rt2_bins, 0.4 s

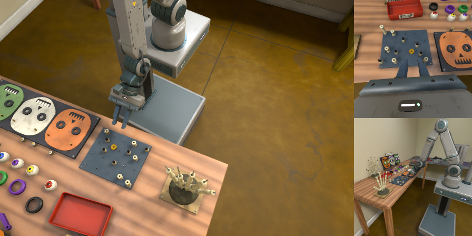R 121 -463 81, 2 -69 -72, -99 -11 8, 26. Base. Camera 474 -728 871, -20 43 -88, 88 48 3

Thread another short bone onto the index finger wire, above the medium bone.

0 98 126 119 128 115 129 194 128 128 128
